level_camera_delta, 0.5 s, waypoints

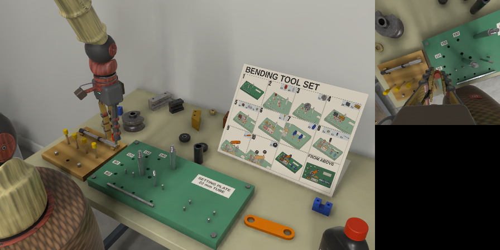R -245 619 898, -1 100 -1, 63 0 -78, 17. Base. Camera 754, -2 55 83, 100 3 0

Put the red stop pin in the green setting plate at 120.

R546547497500500499484 B500500500
